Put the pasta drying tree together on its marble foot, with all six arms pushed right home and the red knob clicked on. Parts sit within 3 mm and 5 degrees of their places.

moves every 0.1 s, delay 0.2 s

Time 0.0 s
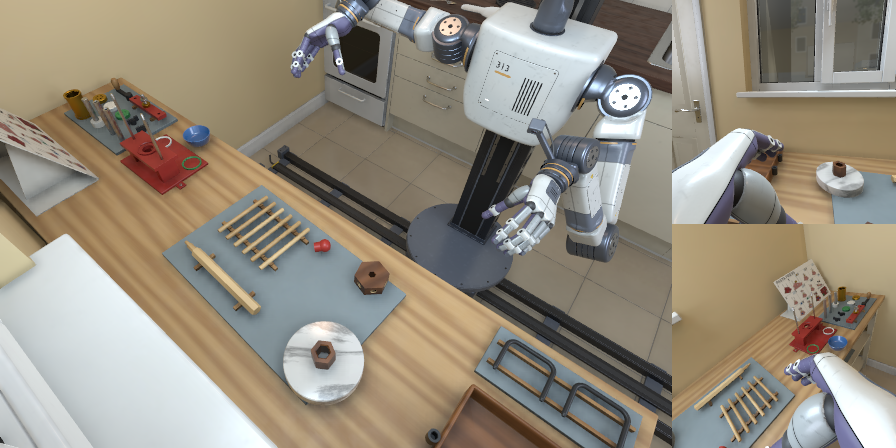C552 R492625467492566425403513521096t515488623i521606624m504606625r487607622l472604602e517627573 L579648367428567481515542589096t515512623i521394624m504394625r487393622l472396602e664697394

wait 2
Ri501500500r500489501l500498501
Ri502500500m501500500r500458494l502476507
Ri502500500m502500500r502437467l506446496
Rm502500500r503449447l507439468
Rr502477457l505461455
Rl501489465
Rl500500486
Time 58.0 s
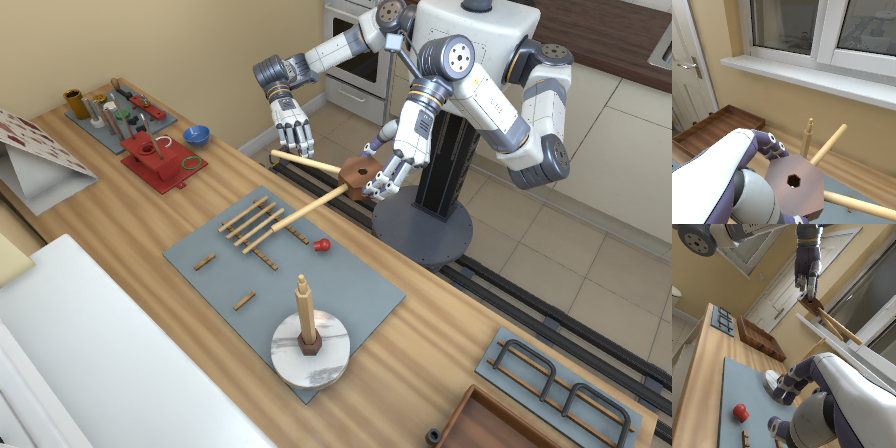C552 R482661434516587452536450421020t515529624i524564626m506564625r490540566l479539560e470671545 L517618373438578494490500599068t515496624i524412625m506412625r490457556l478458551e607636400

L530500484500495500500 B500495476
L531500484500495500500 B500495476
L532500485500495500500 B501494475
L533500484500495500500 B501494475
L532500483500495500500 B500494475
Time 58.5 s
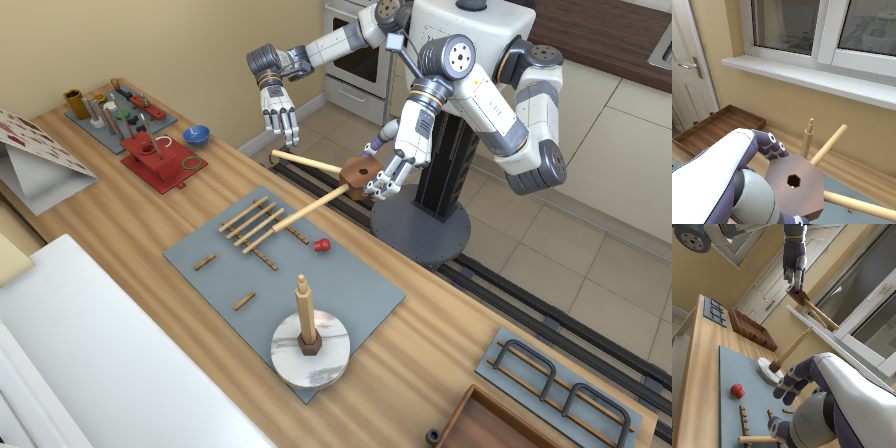C552 R472660447512586451529450418020t515529624i524564626m506564625r490540566l479539560e470671558 L517618373438578493489500599068t515496624i524412625m506412625r490457556l478458551e605638397

L534500483500495500500 B500494475
L535499484500495500500e526502495 B500494475
L534499483500495500500e527502495 B501494474
L534500483500495500500e528500495 B501494474
L533501483500494500500 B501494474
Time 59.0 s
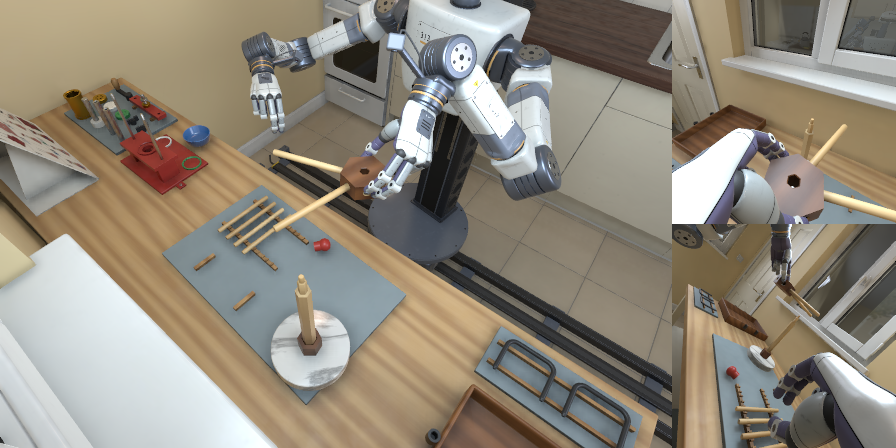C552 R462660462507586450520450416020t515529624i524564626m506564625r490540566l479539560e471671574 L518618373437578493489500599068t515496624i524412625m506412625r490457556l478458551e603641395

L533499485500494500500 B501495475
L533499485500495500500 B501495475
L533500484500495500500 B501494476
L532500485500495500500 B501494476
L531500486500495499500 B501495477
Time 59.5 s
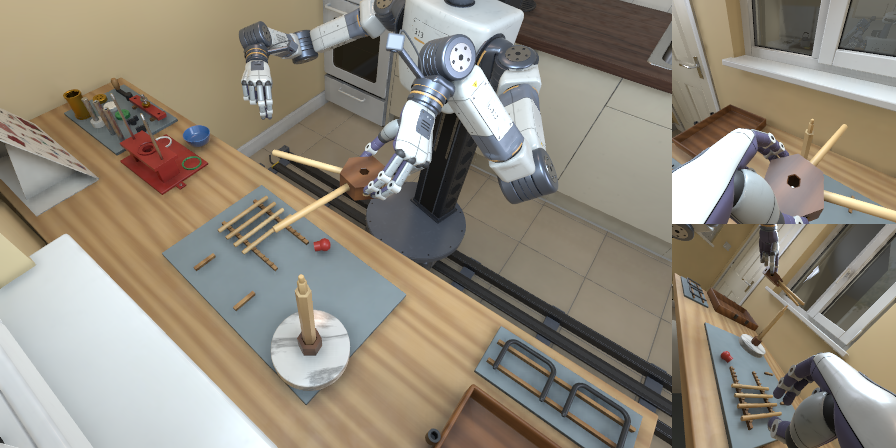C552 R454660476502586450513450414020t515529624i524564626m506564625r490540566l479539560e473671585 L517618372437578493489500599068t515496624i524412625m506412625r490457556l478458551e602642394

L531499487500496500500 B502495477
L531500486500496500500 B502495478
L529500486500496500500 B501495479
L527499488500496500500e525499499 B501496480
L527499489500496500500e526497499 B502496480
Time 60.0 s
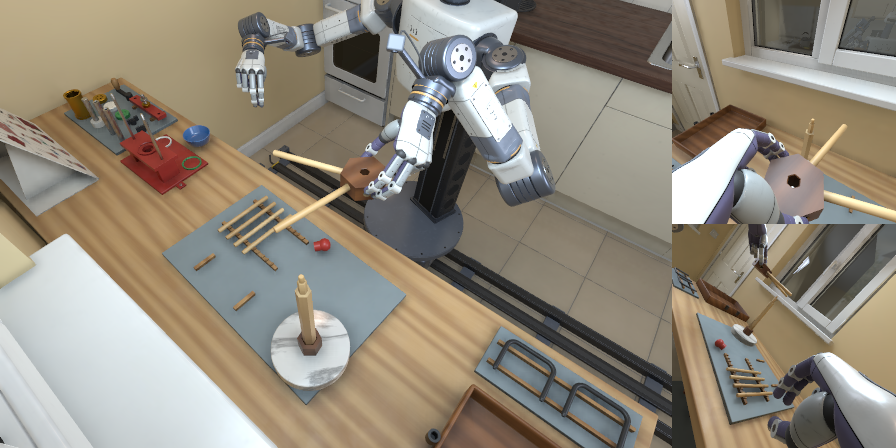C552 R447661491498587450505450414020t515529624i524564626m506564625r490540566l479539560e476671599 L518618372438578493489500599068t515496624i524412625m506412625r490457556l478458551e601643394

L525500488500496500500 B502496481
L523501489500496500500 B501496483
L521500491500496500500 B501496484
L521499492500497500500 B501497485
L519499492500497500500 B501497486
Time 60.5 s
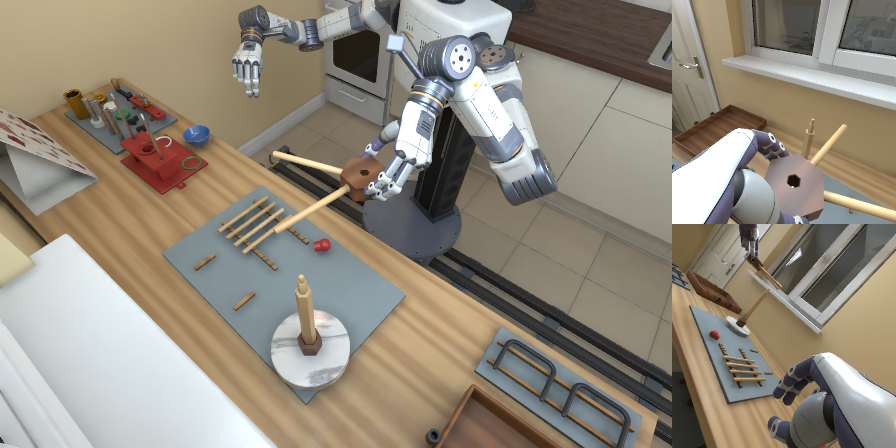C552 R443661501495587450500450413020t515529624i524564626m506564625r490540566l479539560e478671606 L518618372438578493489500599068t515496624i524412625m506412625r490457556l478458551e601642394

L517499492 B501498488
L515500493500498500500 B502498489
L513500494500498500500 B501498490
L511500494500498500500 B500498491
L510499497 B501498493
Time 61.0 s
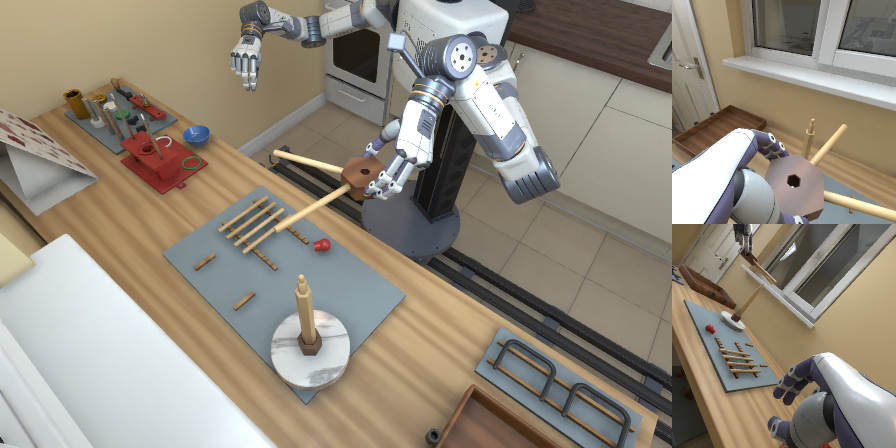C552 R440661509492587450495450413020t515529624i524564626m506564625r490540566l479539560e481671614 L518618372438578493489500599068t515496624i524412625m506412625r490457556l478458551e602641395

L508499497500499500500 B501499495
L505501497500499500500 B500499496
L503500498
hold
L501499500
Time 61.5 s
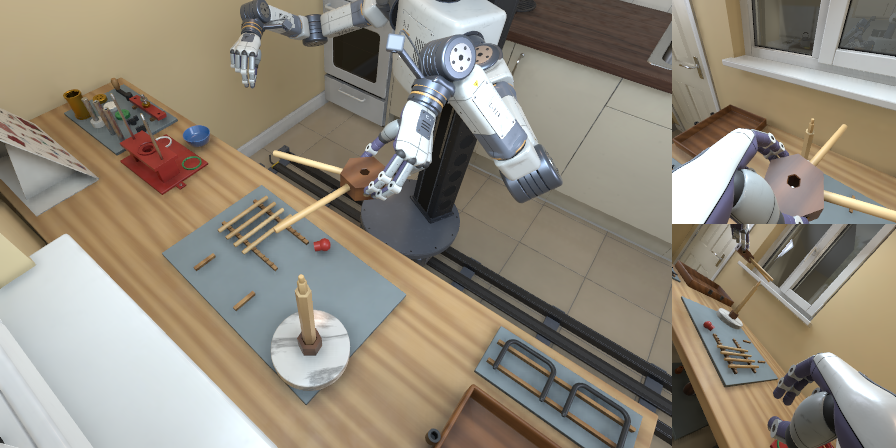C552 R439661512491587451494450414020t515529624i524564626m506564625r490540566l479539560e482671616 L518619373438578493489500599068t515496624i524412625m506412625r490457556l478458551e603641395

hold
hold
hold
L499499498
L497500493500499500500
L492505485500497500500
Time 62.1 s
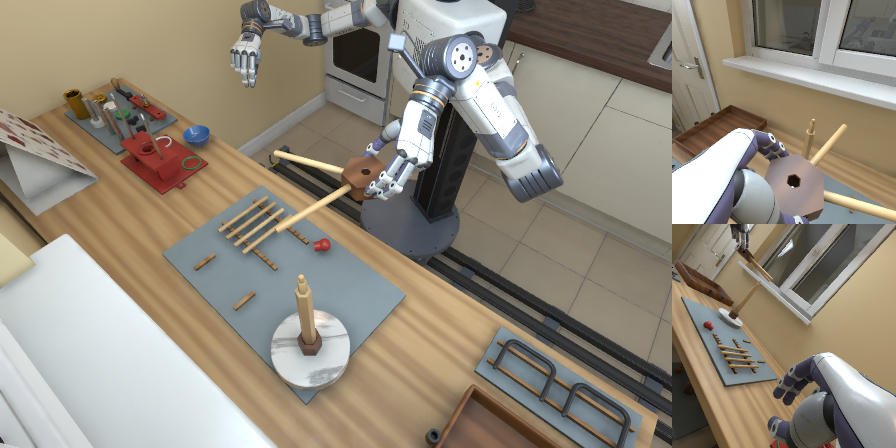C552 R439660513491587451494450414020t515529624i524564626m506564625r490540566l479539560e482671616 L518618372438578493489500599068t515496624i524412625m506412625r490457556l478458551e604640395

L487508478500494500500
L480506469500488500500
L475501464500484500500
L473496465500482500500
L474492467499480500500
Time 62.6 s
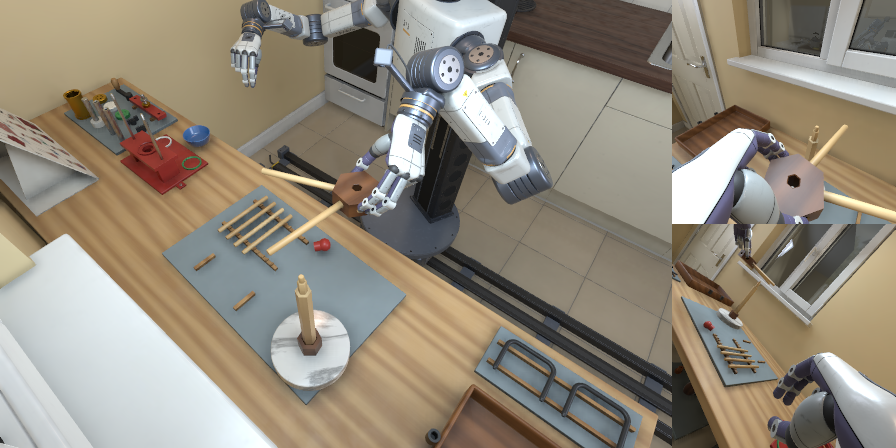C552 R440660512491587451494450414020t515529624i524564626m506564625r490540566l479539560e482671616 L513620363439578487480500598068t515496624i524412625m506412625r490457556l478458551e596642395

L476490470499479500500
L478490472499480501500
L480491475499480501500
L481492476500480500500
L483495478500480500500
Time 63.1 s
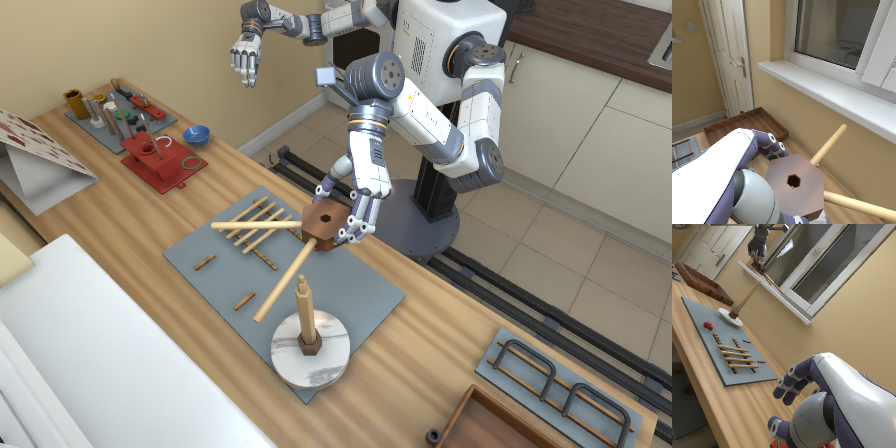C552 R439661513491587451494450414020t515529624i524564626m506564625r490540566l479539560e482671616 L500617345447578468448500585068t515496624i524412625m506412625r490457556l478458551e571636398

L485498480499480500500
L488504483499481500500
L490508486499483501500
L494512491499486501500
L497513496499490500500
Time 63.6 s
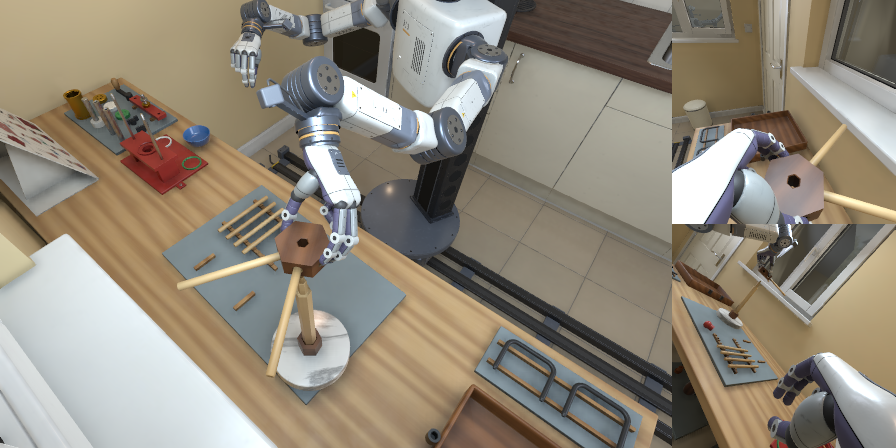C552 R439661513491587451494450414020t515529624i524564626m506564625r490540566l479539560e482671616 L492616333461578451422500562068t515496624i524412625m506412625r490457556l478458551e551624407

L499509499
L500504500500498500500
hold
L500499500
hold
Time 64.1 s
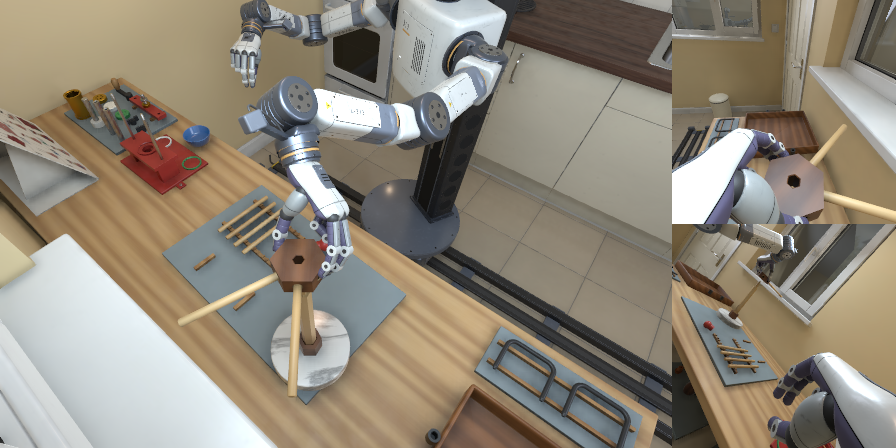C552 R439660512491587451494450414020t515529624i524564626m506564625r490540566l479539560e482671616 L491621331469578445413500550068t515496624i524412625m506412625r490457556l478458551e544621412

hold
hold
L502500499 B500500499
L507500497 B501500496
L513500495500499500500 B501499493
L518500491500497500500 B501498489
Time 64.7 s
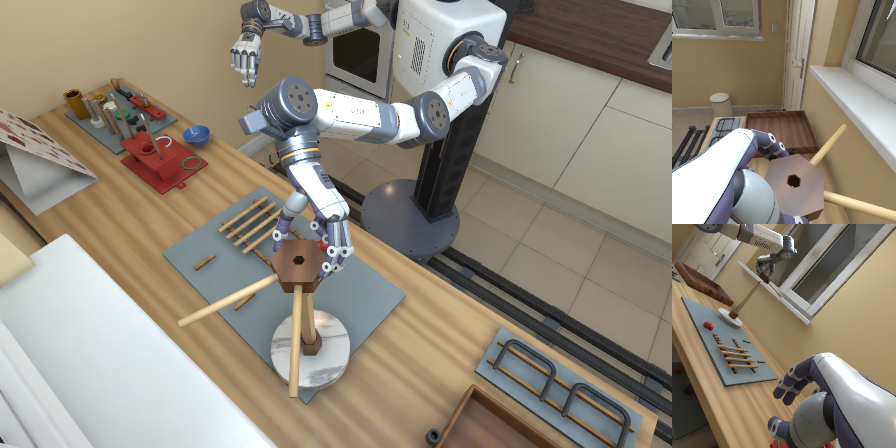C552 R439661513491587451494450414020t515529624i524564626m506564625r490540566l479539560e482671616 L491621330469578446413500550068t515496624i524412625m506412625r490457556l478458551e544621412

L524499489500496500500 B501497485
L528498488500496500500 B501497482
L532499486500496500500e523505485 B502497480
L534500484500496500500 B502497478
L535501484500496500500 B502496478
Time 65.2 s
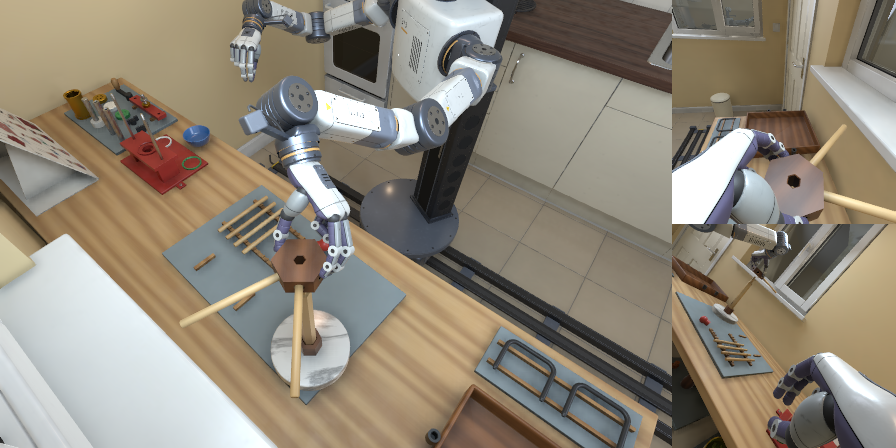C552 R437660523488586451489450414020t515529624i524564626m506564625r490540566l479539560e486671623 L491620331469578446413500550068t515496624i524412625m506412625r490457556l478458551e544624409

L534500486499496500500 B502496478
L532499486499496500500 B502497480
L529499487500496500500 B502497481
L525500488500497500500 B502498484
L520500491500498500500 B501498487
